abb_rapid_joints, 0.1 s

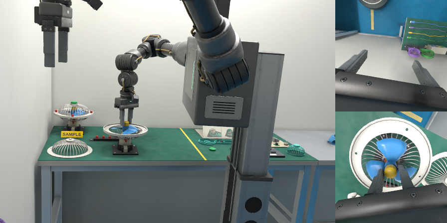R joints 102 65 -120 130 -72 -8 -159, 366 -400 941, 0 0 -100, 75 67 0, 35. L joints -30 147 40 89 -84 46 126, 497 392 1292, 0 0 -100, 0 100 0, 110. Torso joints 793. Base. Camera 300 1204 1368, -8 -97 -22, -100 6 7
T_ROB_R: MoveAbsJ [101.9,64.7,-119.8,129.9,-72.0,-8.3,-159.3], vmax, fine, tool0;
T_ROB_R: g_MoveTo 34.7;
T_ROB_L: MoveAbsJ [-30.2,146.6,39.7,89.4,-83.8,46.3,126.4], vmax, fine, tool0;
T_ROB_L: g_MoveTo 110.0;
Set_torso [793.2];
Set_base [0.0,0.0,0.0];

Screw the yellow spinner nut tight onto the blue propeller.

T_ROB_R: MoveAbsJ [101.4,64.8,-119.2,129.8,-72.3,-8.3,-155.3], vmax, fine, tool0;
T_ROB_R: g_MoveTo 0.0;
T_ROB_L: MoveAbsJ [-30.2,146.6,39.7,89.3,-83.9,46.3,126.3], vmax, fine, tool0;
